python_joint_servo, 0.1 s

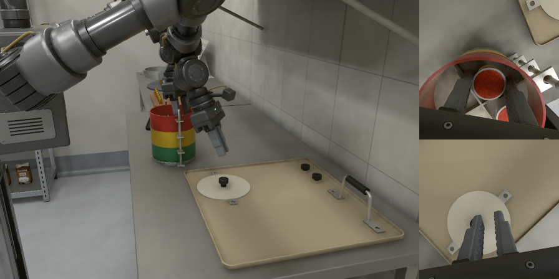R joints 122 22 -128 126 -71 -5 48, 496 -265 136, 31 -26 -92, -66 -75 -1, 16. L joints 113 8 -106 108 -64 10 -37, 482 17 149, 12 -13 -98, -75 -66 0, 41. Torso joints 727. Base. Camera 133 -1055 484, 36 87 -35, 92 -38 0
right.servo_j([2.134, 0.389, -2.232, 2.202, -1.243, -0.094, 0.835])
right.gripper.move(0.016)
left.servo_j([1.973, 0.136, -1.858, 1.885, -1.116, 0.170, -0.647])
left.gripper.move(0.041)
torso.move(0.727)
base.move(0.000, 0.000, 0.000)

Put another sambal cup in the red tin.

left.servo_j([1.974, 0.138, -1.859, 1.887, -1.116, 0.169, -0.647])
left.gripper.move(0.056)
